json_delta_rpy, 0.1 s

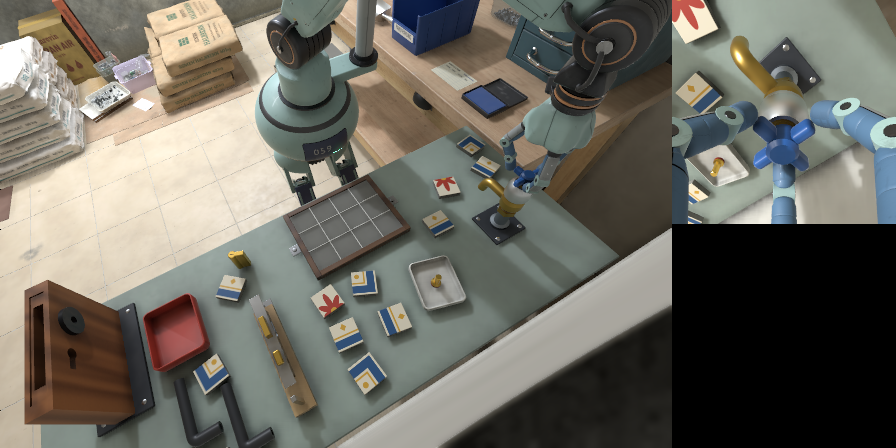R 530 222 163, 0 0 -100, 92 39 0, 44, tips 0 -30 147, 26 15 147, -26 15 147. Base. Camera 757 -217 642, -51 15 -85, 41 91 -9

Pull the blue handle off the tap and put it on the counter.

{"arm": {"grip": 0.17, "thumb": {"thumb_x": 0.0, "thumb_y": -3.3, "thumb_z": 1.0}, "index": {"index_x": -1.9, "index_y": -1.6, "index_z": -0.1}, "middle": {"middle_x": 2.6, "middle_y": -1.5, "middle_z": 0.0}}}
